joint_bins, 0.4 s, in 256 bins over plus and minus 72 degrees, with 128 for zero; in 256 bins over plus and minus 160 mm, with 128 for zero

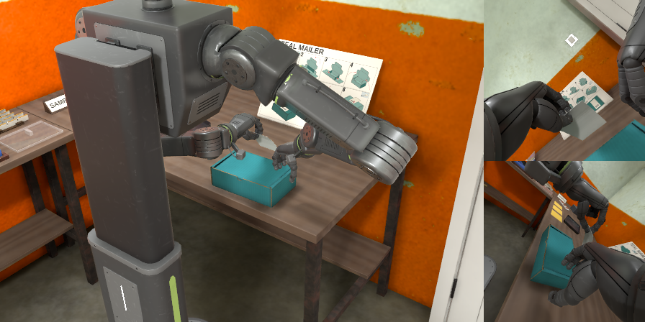R joints 13 64 -57 124 60 -31 -23, 319 -140 127, 5 13 -99, 35 93 14, 50, tips 13 8 104, 17 70 105, 4 71 105, -11 72 102, -23 73 92. L joints -5 16 -65 114 104 66 -103, 367 -17 189, 71 0 -71, -71 5 -70, 0, tips 13 -35 103, 19 -46 105, 5 -46 105, -8 -35 50, -18 -34 45. Torso joints 841. Base. Camera -700 -767 879, 68 52 -51, 59 -81 -3

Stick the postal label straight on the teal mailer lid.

128 128 128 128 128 128 128 159 128 128 128 128 128 128 128 128 128 128 128 128 128 128 128 128 128 128 119 124 127 138 0 128 128 128 128 128 128 128 128 128 128 128 128 128 128 128 128 128 128 128
